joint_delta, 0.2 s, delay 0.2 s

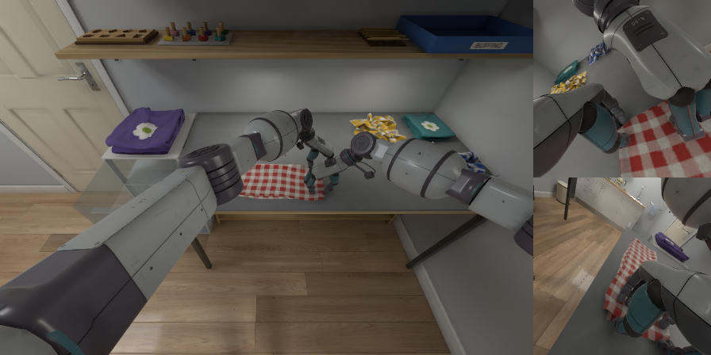R joints 72 48 -74 84 105 -57 -66, 686 -211 822, 0 3 -100, 8 100 3, 34, tips 21 24 154, 29 79 154, 6 78 154. L joints 82 -7 -74 31 93 -60 -62, 808 -224 821, -2 4 -100, -2 100 4, 18, tips 22 -39 153, 30 -80 155, 6 -75 155. Torso joints 523. Base. Head 0 49. Camera 159 0 1495, 66 0 -75, 0 -100 0

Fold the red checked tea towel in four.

R495494502496506505493483t500510499i500494500m500492500 L511508454502542512498486t499493500i500507500m500509500 B500500500 E499500
